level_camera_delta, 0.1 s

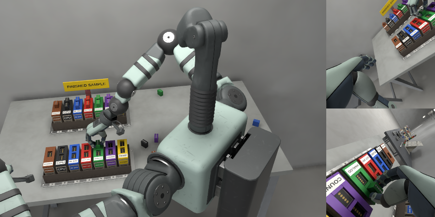R -258 920 886, -2 100 4, -99 -1 -16, 14, tips 12 24 104, 21 51 105, 5 51 105, -8 36 47. L -447 800 587, 0 100 1, 41 1 -91, 81, tips 13 27 93, 18 -105 93, 4 -106 95, -11 -106 91. Base. Camera 1873, 0 64 77, 100 0 0

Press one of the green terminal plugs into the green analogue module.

R500497501500500500513t500493500i500510500m500510500r500499504 L500500500t500500499i500499500m500500500r500500500 B500500500
